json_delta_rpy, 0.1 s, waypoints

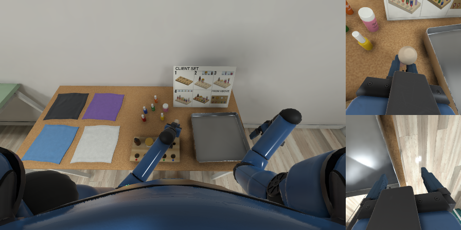R 395 -512 117, 0 0 -100, 0 -100 0, 94. L 498 -23 55, 68 -25 -69, -34 -94 0, 21. Base. Head 0 58. Camera 99 0 827, 53 0 -85, 0 -100 0

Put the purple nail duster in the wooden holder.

{"right": {"position": {"x": 0.3, "y": -0.3, "z": 0.1}}, "left": {"position": {"x": -10.0, "y": 0.0, "z": 30.0}, "rotation": {"roll": 0.5, "pitch": 0.0, "yaw": 0.3}, "grip": 0.16}, "base": {"forward": 0.1, "left": -0.4, "turn_left": 0.0}, "head": {"pan": -0.9, "tilt": -0.1}}
